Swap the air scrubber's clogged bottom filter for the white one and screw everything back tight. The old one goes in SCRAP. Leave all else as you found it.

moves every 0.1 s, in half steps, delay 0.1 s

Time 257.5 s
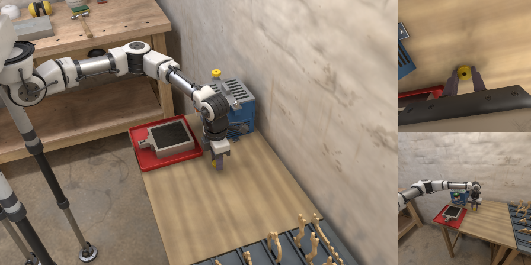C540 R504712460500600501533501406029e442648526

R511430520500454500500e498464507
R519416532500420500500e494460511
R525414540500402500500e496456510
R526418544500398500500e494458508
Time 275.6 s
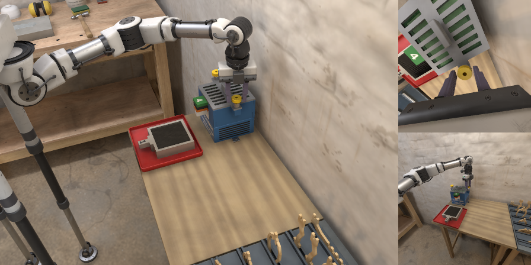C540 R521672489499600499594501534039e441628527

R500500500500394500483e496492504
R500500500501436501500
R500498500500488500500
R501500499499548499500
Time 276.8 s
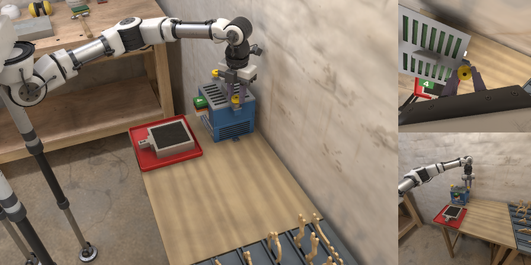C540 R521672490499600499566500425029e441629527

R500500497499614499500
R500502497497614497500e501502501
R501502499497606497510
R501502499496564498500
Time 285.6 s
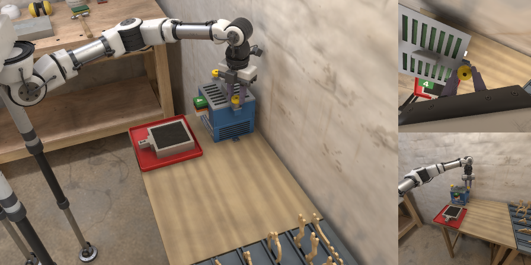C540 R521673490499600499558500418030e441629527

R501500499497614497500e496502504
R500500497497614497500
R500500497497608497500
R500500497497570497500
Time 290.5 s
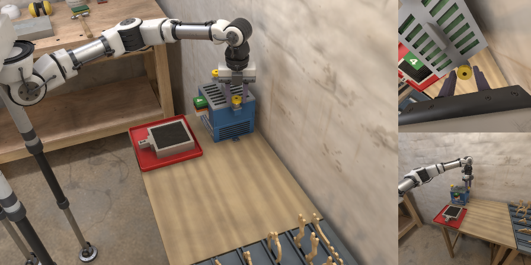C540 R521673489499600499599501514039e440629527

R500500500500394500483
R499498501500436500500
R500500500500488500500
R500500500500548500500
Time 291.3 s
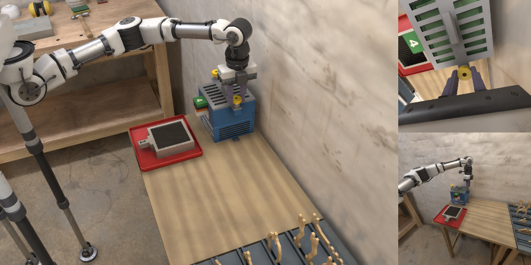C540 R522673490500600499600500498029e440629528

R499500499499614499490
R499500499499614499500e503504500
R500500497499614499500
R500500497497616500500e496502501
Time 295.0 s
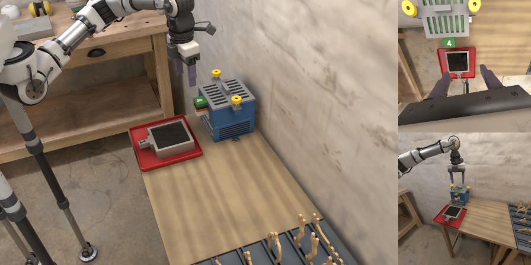C540 R483648485500600500549500413070e419613545

hold
hold
hold
hold
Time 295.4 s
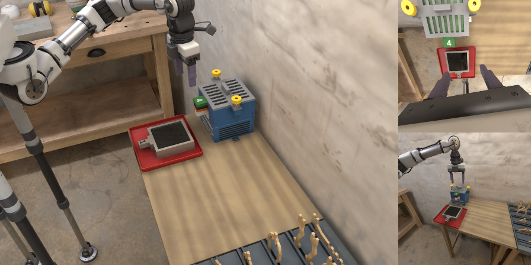C540 R483648485500600500549500413070e419613545

hold
hold
hold
hold
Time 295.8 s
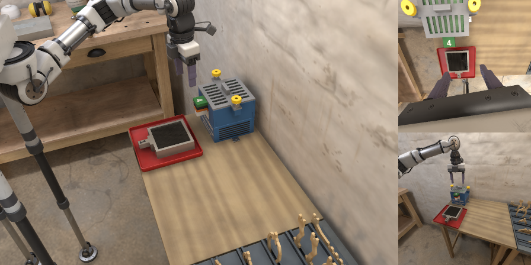C540 R483648485500600500549500413070e419613545

done
